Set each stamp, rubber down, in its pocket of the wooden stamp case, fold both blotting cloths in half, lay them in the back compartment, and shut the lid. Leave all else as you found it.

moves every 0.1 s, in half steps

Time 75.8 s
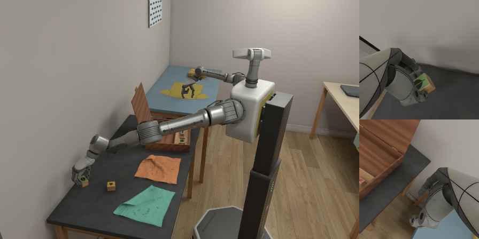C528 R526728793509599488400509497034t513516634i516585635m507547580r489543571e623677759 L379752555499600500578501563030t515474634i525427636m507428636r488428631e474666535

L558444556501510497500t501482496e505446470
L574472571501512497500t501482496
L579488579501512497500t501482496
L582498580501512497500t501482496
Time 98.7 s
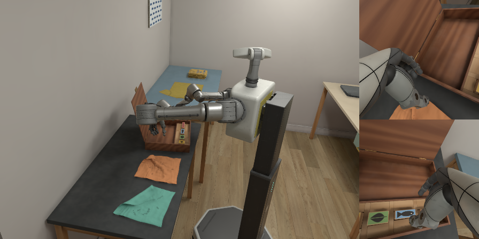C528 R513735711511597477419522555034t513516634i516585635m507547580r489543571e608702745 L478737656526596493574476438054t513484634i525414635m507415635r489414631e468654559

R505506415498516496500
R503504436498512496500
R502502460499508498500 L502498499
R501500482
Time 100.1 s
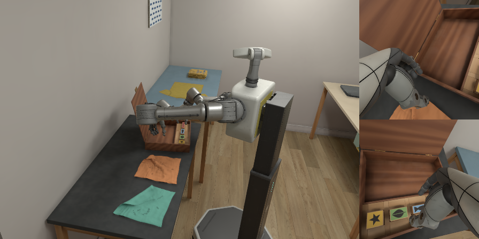C528 R513737697510596475426524563034t513516634i516585635m507547580r489543571e600708738 L478737656526596493574476437054t513484634i525414635m507415635r489414631e468654559

B499498512
B499495526
B498493540
B498490553
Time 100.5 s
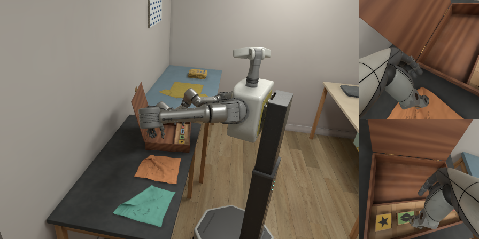C528 R509737691512596476422524558034t513516634i516585635m507547580r489543571e593708739 L476737648526596495578476443054t513484634i525414635m507415635r489414631e472654550

R502498499 B497488563
B497487571
B496486575
B497486577
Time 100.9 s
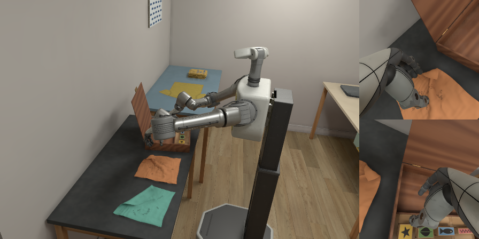C528 R497737673516596479412524541034t513516634i516585635m507547580r489543571e570708736 L474737624527596501588476459054t513484634i525414635m507415635r489414631e490654527

B497485577
B497486574
B497487568
B497489559
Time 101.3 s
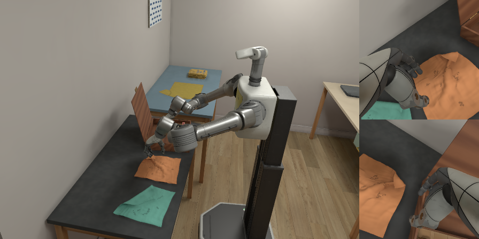C528 R489737649521596483405524519034t513516634i516585635m507547580r489543571e547708728 L478737596526596507595476481054t513484634i525414635m507415635r489414631e513654507

B498491548
B498494536
B499496522
hold
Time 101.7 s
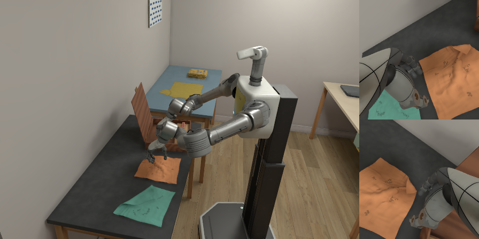C528 R487737639522596485403524511034t513516634i516585635m507547580r489543571e536708722 L481737585525596509596476489054t513484634i525414635m507415635r489414631e526654499

hold
hold
hold
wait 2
Lt499504501i499495502m499507497r500503500
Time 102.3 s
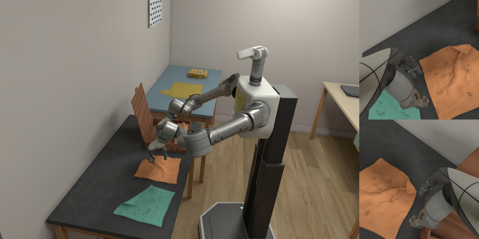C528 R487737639522596485403524511034t513516634i516585635m507547580r489543571e536708722 L481737585525596509596476489054t513484634i525414635m507415635r489414631e526654499

Lt498512501i496485502m499524484r499521491
Lt496520500i494481501m499535464r499539471
Lt497521498i494481498m500528456r500538451
Lt498515498i495488497m501515466r500521452
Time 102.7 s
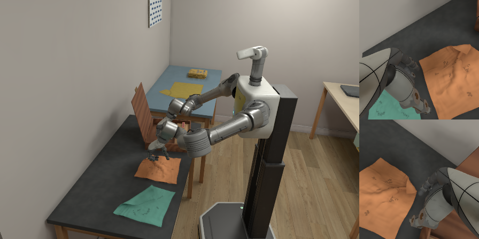C528 R487737639522596485403524511034t513516634i516585635m507547580r489543571e536708722 L481737585525596509596476489062t510500635i520397637m505445610r488445613e526654499

Lr501506472
Lm501502492
Lm500500494r501499495
R504502500 L504502500t501497501i500503501
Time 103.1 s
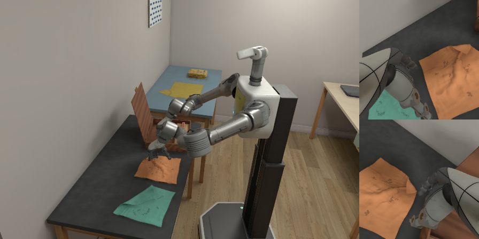C528 R487737639522596485403524511034t513516634i516585635m507547580r489543571e536708722 L481737585525596509596476489073t509510633i516389635m507453583r489458575e526654499

R513512499500500504500 L513512499500500504500t501493501i500506501
R520526496501500508500 L521526498501500508500t502490501i500510501
R528534495502500510500 L528536495502500510500t502489500i500510500
R534542492500500511500 L532542493503500512500t502491500i500510500
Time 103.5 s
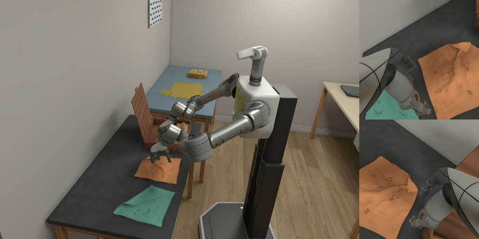C528 R489741639519597486403520511034t513516634i516585635m507547580r489543571e539712722 L483740585522597510597479489060t510502634i516397636m506453580r489456571e529659497

R536548493501500513500 L538548492502500514500t502491500i500510500
R538554492502500514500 L541554494502500514500t502490500i500511500
R543556493503500516500 L543558493502500514500t502490500i500509500e531564487
R541558494500500515500 L543560493503500516500t500498500i500501500e534564488
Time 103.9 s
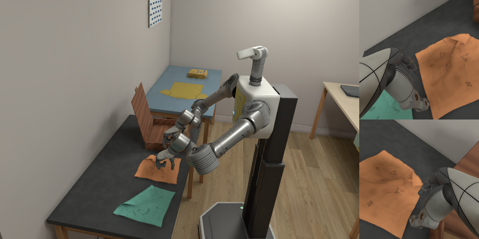C528 R497753637508599487401509511034t513516634i516585635m507547580r489543571e548719723 L491752583511599511599490489040t512488634i516412636m506453580r489456571e535672493

R537558495501500513500 L536558493502500514500i500500499
R531558496500500511500e535524500 L531558496500500511500t500499500i500502500
R522556495501500508500e529518501 L523556497501500508500i500503500
R514550498501500506500e523514499 L516550497502500506500
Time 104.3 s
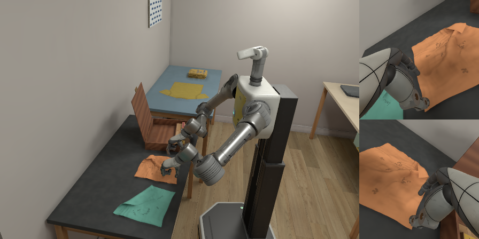C528 R503765636500599488401501511034t513516634i516585635m507547580r489543571e556725723 L497765582503599512599499489038t512487634i516414636m506453580r489456571e541684492

R509536501 L508536499502500504500t501497500
R503524501 L504524500t500498500i500504500
R500516500 L500516500t500503500i500501500
R502512499 L500514500t500501500
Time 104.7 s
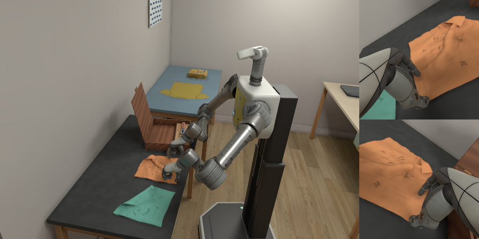C528 R504771635499599488401500511034t513516634i516585635m507547580r489543571e559726723 L498771582501599512599500489034t513485634i516416636m506453580r489456571e544689492

R503510501 L502510499t500499500i500498500
R503508501 L503506501
Lt500499500i500503500
Lt500495499i500508499m500500498r500500499
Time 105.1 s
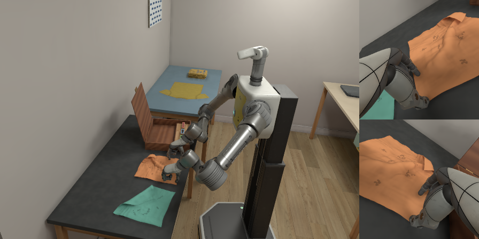C528 R504772635498599488401500511034t513516634i516586635m507547580r489543571e560727722 L498772581501599512599500489036t513486634i516415636m506453580r489456571e544690492

Lt501491499i501512498m500500496r500500497
Lt501491499
Lt500493500i500506500m500500497r500500497
Ri499500501 Lt500495500m500500497r500500497
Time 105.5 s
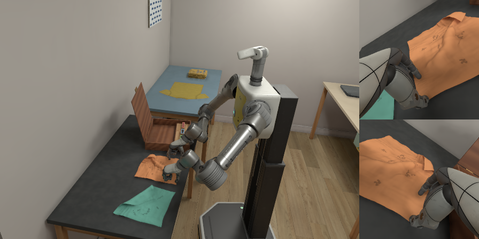C528 R504772635498599488401500511034t513516634i516586635m507547580r489543571e560727722 L498772581502599512599500489028t513483634i517426634m506453576r489456568e544690492

Lt500496500i499498501m500500497r500500497
Rt501503500i500498500 L501502502t500496500
R504504500t500505500i500496499m500500499 L503502501i499496500m500500501r500500501
R507504501t501511499i501489498m500500497r500500497 L504502500i500495500m500501504r500500504
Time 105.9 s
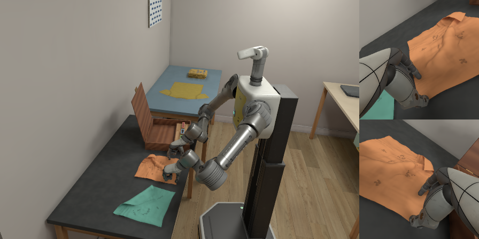C528 R504772635498599488401499511033t513516634i516585635m507547580r489543571e560727722 L498772581502599512599500489028t513483634i517425635m507453573r489456566e544690492

R509504501t501518498i502483498m500500496 L507502501t501496500i500495501m500502505r500500506
R509502501t501518497i502484497r500500497 L509502501i500499501m500500505
R506502499t501518497i501488498m500500497r500500497 L509502501t501495500
R504502500t501514497i501491498m500500497r500500497 L507502501t500494499i500505499
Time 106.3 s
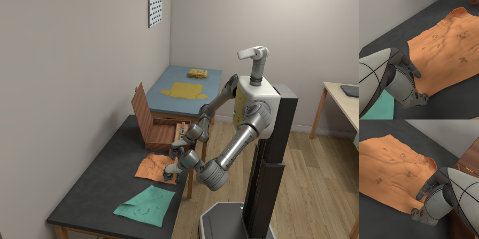C528 R506773635499599488401500511011t515530632i518568633m507547576r489543568e561727722 L499772581501599512599500489026t514480634i516421636m507454579r489456571e545690492

R506500499t500509498i500493499m500500497r500500497 L509504501t501488498i501513497m500499498r500500497
R509498501t500508499i500494499m500500497r500500497 L511504500t501483497i502519496m500500496
R509498501t499506499i500495499m500500497r500501497 L513502499t501486497r500500497
R509498501t499506499i500494499m500500497r500501497 L511500500t500489498i501512498m500500497r500500497
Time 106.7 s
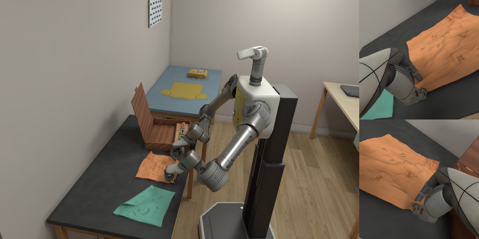C528 R507773635499599488401500511000t517541631i518561632m507547572r489544564e561728723 L501773581501599513599500489005t516465632i518435633m507453576r489456569e546691492

R508498499t499505499i500494499m500500497 L508500499t500492498i501508498m500500497r500500497
R508500499t499505499m500501497r500501498 L508500499t499494499i500506499m500500497r500500497
R509500501t499506499i501493498 L508500499t500494499i501506499m500500497r500500497
R509500501t499507499r500501499 L509498501t499494499m500500497r500499497
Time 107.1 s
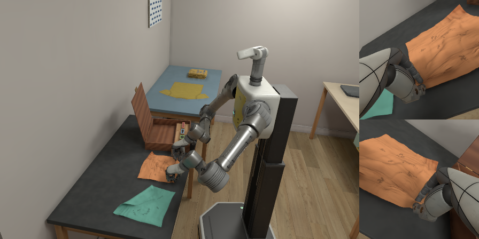C528 R508773635498599488401500511000t518543631i518560632m507547569r489545561e562728722 L502773581501599513599500489000t517459631i518441632m507453573r489456565e546691491

R509502501t499507498i501492497m500501499r500502499 L509498501t500494499i501507498m500500497r500499497
R507502501t500507498 L509500501t500493499i501508498m500499497r500499497e496496502
R507502501t500507497i502491497 L508502499t500493498r500499498
R507500501t500507497 L508502499t500493498i501509497r500499498
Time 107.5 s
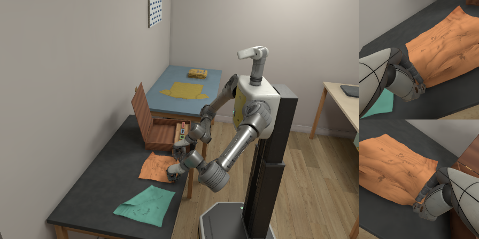C528 R509773635499599488401500511000t518543631i518560633m507549567r489547560e563728722 L503772581501599513599501489000t517457632i518441633m507452569r489455561e546691491

R509500501t500507497 L510502498t500492497i501510496m500499499r500499499
Rt500508498i501490497 L510502498t500492497
R506500499t500508498 L508502499t500491497
R506500499t500508498 L506500499t500492497
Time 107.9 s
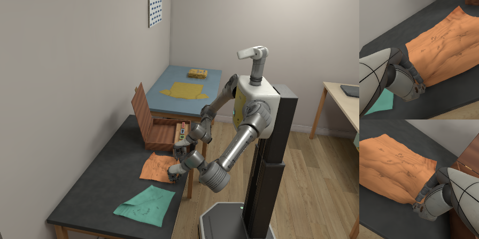C528 R510773635498599488401500511000t518543632i518560633m507549567r489547560e564729722 L505772581501599513599500489000t517457632i518442633m507452568r489454560e547691491

R506498499t500509497i502489496 L504498500t500491497
R503492501t500510497e490494502 L500492500t500491497
R494478501t500510497e481490502 L494478502t500491497
R484464503t500510497e475488502 L486464504t500491497i502510496
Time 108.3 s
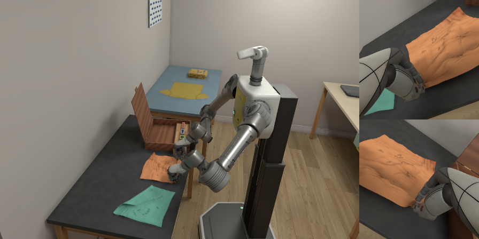C528 R511772635499599488401500511000t518544632i518560634m507549567r489547560e562728723 L505772581501599512599500489000t518457632i518442633m507452568r489454560e546690490

R477456503t500510497i501488496e471486499 L477456503t500491497
R473456503t500510496 L471456504t500491497
R473460503t501510496i502487495 L473460503t500491497
R479470502t500511496i502487495 L479468502t500491497i501511496
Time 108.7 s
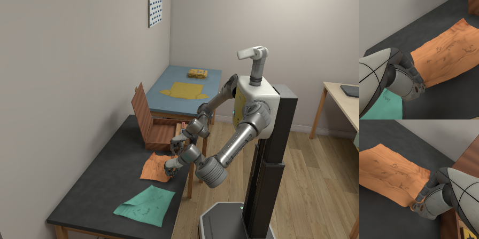C528 R505762635499599488401500511000t517543633i518559634m507549567r489547560e557725723 L499762581501599513599500489000t518457632i518442633m507452568r489454560e543684490

R492482501t500512496 Lt500491497
R500494500t500512496 Lt500491497
Rt500512496 Lt500490497i502511496
Rt500512496 L503498501t500490497
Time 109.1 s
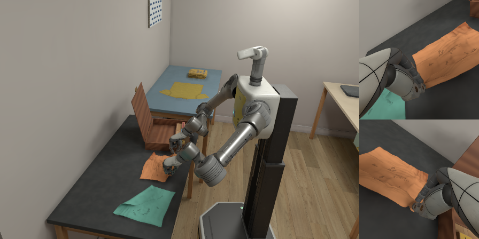C528 R504760635499599488401500511000t517543633i518559634m507549567r489547560e556724723 L498760582501599512599500489000t517457632i518442633m507452568r489454560e542683490

Rt501512496 Lt500490497
R498494501t501512496 L498492501t500489496i502512495
R487474501t501512496 L487474501t500489496
R475452502t501512496 L475452502t500489496e479460502
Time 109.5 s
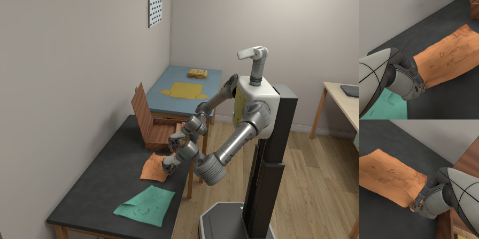C528 R502757635498599488401500511000t518544633i518559634m507549567r489547560e555724722 L496757582501599513599500489000t517457633i518442634m507452568r489454560e542681490

R460428504t501512495i503486495e451466497 L460428504t500489496e469440504
R451414503t501512495e439458495 L450414504t500489496e469430504
R447406503t501512495 L445404504t500489496e471422504
R447402503t501513495 L447402503t500489496
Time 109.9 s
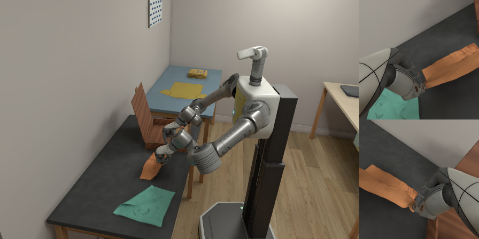C528 R491740636499599488401500511000t517543633i519559635m507549567r489547560e543716721 L485739582501599513599500489000t517457633i518442634m507452568r489454560e536667491

R449400502t501513495 L451400501498498501500t500489496
R451398503500498500500t501513495 L455400502t500489496
R453396502500496500500t501513495i501486494e443440489 L460396502500498500500t500489496e484422509
R458396503501496502500t501513495e444436491 L464396502500496500500t500489496e489420509
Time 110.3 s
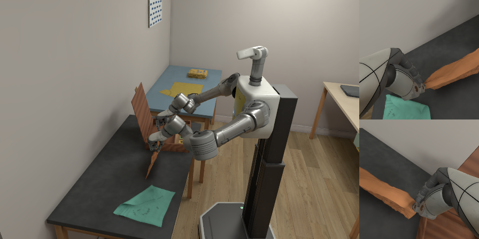C528 R482721637499599488400500510000t517543633i519559635m507549567r489547560e532706719 L477721583501599512599500490000t517457633i518442634m507452568r489454560e532652492

R462394503501496502500t501513495e445428493 L470392502500494500500t500489496e491424510
R465396510500494500500t501513495e449408513 L476396510t500489496e491432515
R470402532t501513495e467388545 L481402532498496501500t500489496e478440531
R479420559500496500500t501513495e494402568 L487420557498496501500t500489496e463454551
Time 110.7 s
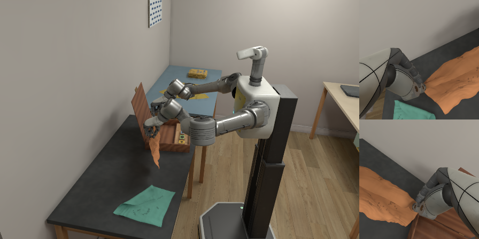C528 R473698641499599489400500506000t517543633i518559634m507549567r489547560e522687722 L470698587501599512600500494000t517457633i518442634m507452568r489454560e530637495

R492452588t501513495e531442583 L498452588t500489496e448476568
R503482605t501513495 L506482606500498500500t500489496e439498582
R507494612t501513495 L509494613t500489496e439504591
R510498611t501513495 L508498612t500489496e444502598
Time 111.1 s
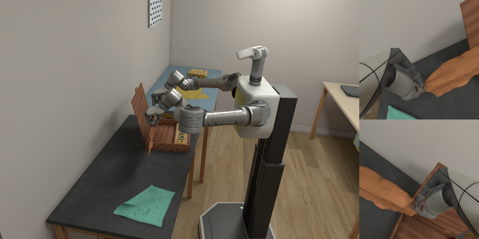C528 R473694662500599488400500505000t517543633i518559634m507549567r489547560e532678740 L471694608501599512600500495000t517457633i518442634m507452568r489454560e519634511

R512498610t501513495e580490577 L511498608t500489496
R514498609t501513495e587494572 L515498607t500489496
R519500607t501513495 L519498607t500489496
R525498605t501513495 L524498607t500489496
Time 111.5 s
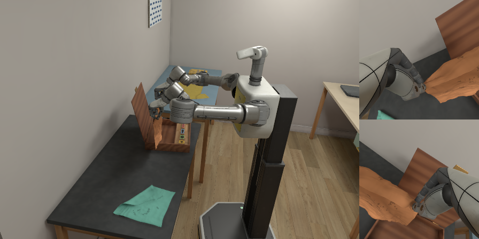C528 R477694685500599488400500505000t517543633i518559634m507549567r489547560e550675756 L474694631501599512600500495000t517457633i518442634m507452568r489454560e510634532

R529498605t501513495 L530498607t500489496
R535498603t501513495 L537498602t500489496e482502601
R543498601t501513495 L544498599t500489496e488498601
R549498599t501513495 L548498597t500489496e494500598
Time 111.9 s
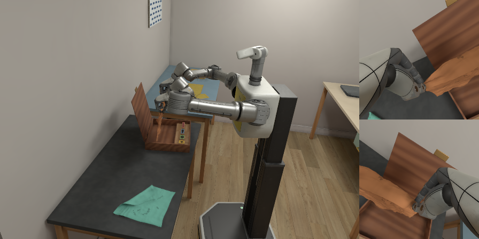C528 R484694707499599488400500505000t517543633i518559634m507549567r489547560e573666768 L481694653501599512600500495000t517457633i518442634m507452568r489454560e506634553

R552496597t501513495e613448530 L551498595t500489496e500502602
R553500595t501513495e606470520 L553500595t500489496e504506602
R553510593t501513495e598506511 L553508593t500489496e509506598
R549526584t501513495e581536502 L549524584t500489496
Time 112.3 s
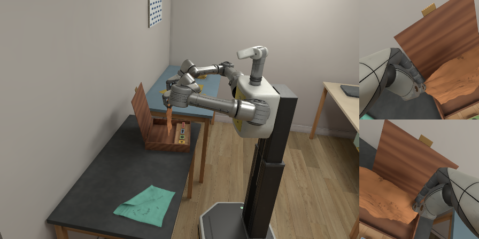C528 R493695724499599488400500505000t517543633i518559634m507549567r489547560e596659773 L491695671501599512600500495000t517457633i518442634m507452568r489454560e507634574

R536554563t501513495e559552496 L535554561t500489496
R522574536t501513495e539550494 L520572533t500489496
R509570511t501513495 L508570509t500489496
R504548498t501513495 L504548498t500489496
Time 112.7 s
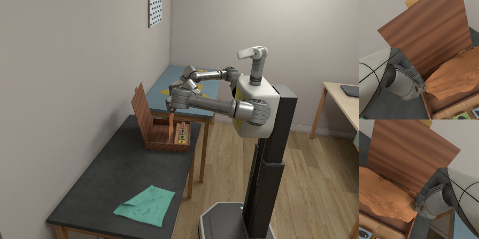C528 R498709734500599488400500505000t517543633i518559634m507549567r489547560e606669772 L496709680501599512600500495000t517457633i518442634m507452568r489454560e509642584

R503522497t501513495 L502522495t500489496
Rt501513495 Lt500489496
Rt501513495 Lt500489496
R504498498t501513495 Lt500489496
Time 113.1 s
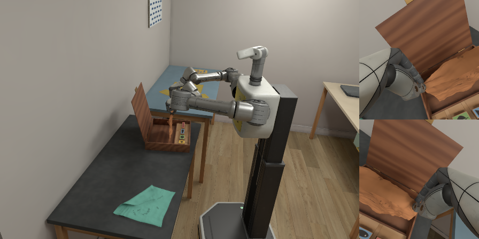C528 R499711734500599488400500505000t517543633i518559634m507549567r489547560e607671771 L496711680501599512600500495000t517457633i518442634m507452568r489454560e509645584

Rt501513495 Lt500489496
Rt501513495 Lt500489496
R500496496t501513495 L500496496t500489496
R502496495t501513495 L500496496t500489496
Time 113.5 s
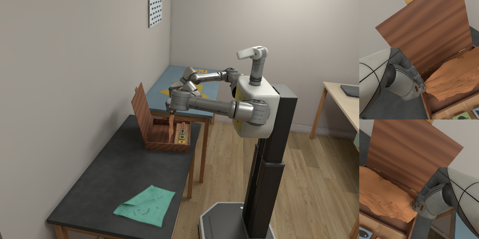C528 R498711734500599488400500505000t517543633i518559634m507549567r489547560e606671771 L496711680501599512600500495000t517457633i518442634m507452568r489454560e509645584

R502496495t501513495 Lt500489496
Rt501513495 Lt500489496
Rt501513495 Lt500489496
Rt501513495 Lt500489496
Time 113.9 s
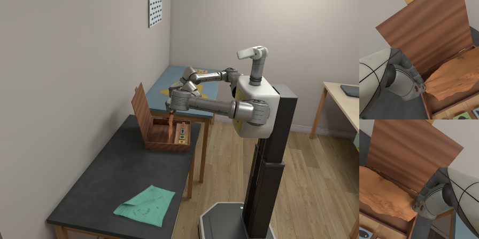C528 R498711733500599488400500505000t517543633i518559634m507549567r489547560e606671771 L495711679501599512600500495000t517457633i518442634m507452568r489454560e509645584

Rt501513495 Lt500489496
Rt501513495 Lt500489496
Rt501513495 Lt500489496
Rt501513495 Lt500489496
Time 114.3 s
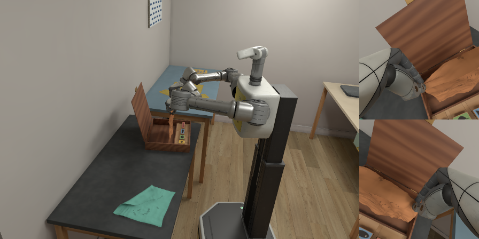C528 R498711733500599488400500505000t517543633i518559634m507549567r489547560e606671771 L495711679501599512600500495000t517457633i518442634m507452568r489454560e508645584

Rt501513495 Lt500489496
Rt501513495 Lt500489496
Rt501513495 Lt500489496
Rt501513495 Lt500489496
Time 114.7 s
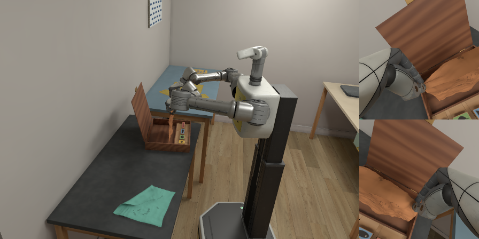C528 R498711733500599488400500505000t517543633i518559634m507549567r489547560e606671771 L495711679501599512600500495000t517457633i518442634m507452568r489454560e508645584

Rt501513495 Lt500489496
R507498497t501513495 L507498497t500489496
R526496495t501513495 L525496494t500489496
R544494492t501513495 L544494490t500489496
R554494490t501513495 L554492490t500489496
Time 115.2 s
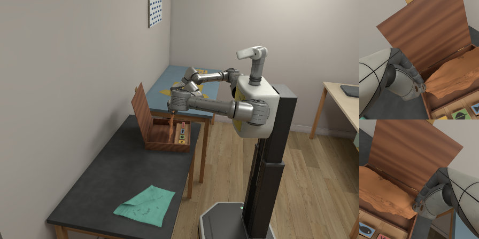C528 R502711733499599488400500505000t517543633i518559634m507549567r489547560e611672771 L500711679501599512600500495000t517457633i518442634m507452568r489454560e508645584

R547500489t501513495 L548500490t500489496
R520520491t501513495 L521520493t500489496e500508504
R491540495t501513495 L491540495t500489496
R471550497t501513495 L470550495t500489496
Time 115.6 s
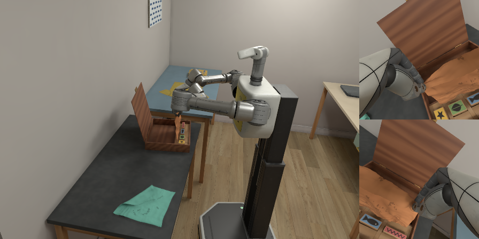C528 R508713731499599488400500505000t517543633i518559634m507549567r489547560e614675770 L505713677500599512600501495000t517457633i518442634m507452568r489454560e509647584

R460550498t501513495 L462554497t500489496
R458548498t501513495 L460550498t500489496
R458546498t501513495 L458548498t500489496
R454544500t501513495 L452544499t500489496e502524499
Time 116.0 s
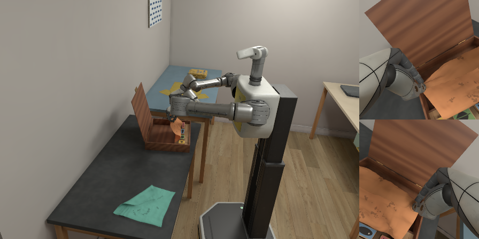C528 R498725732500599488400501505000t517543633i518559634m507549567r489547560e607681769 L495725678501599512600500495000t517457633i518442634m507452568r489454560e509654584

R447540499t501513495 L445540499t500489496e503524501
R439536500t501513495 L439534500t500489496e503522507
R433530500t501513495 L435532500t500489496e504522509
R433528500t501513495 L433530500t500489496e505522511
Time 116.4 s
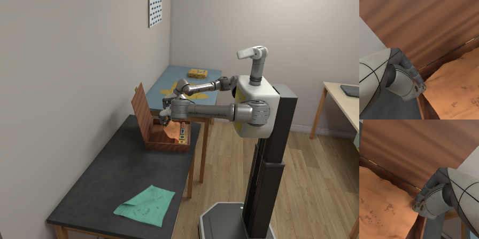C528 R485734732500599488400501505000t517543633i518559634m507549567r489547560e595688766 L483734678501599512600500495000t517457633i518442634m507452568r489454560e509658584

R433526500t501513495 L433526500t500489496
R433526500t501513495 L433526500t500489496
R434526502t501513495 L433526500t500489496
R440532502t501513495 L439532500t500489496
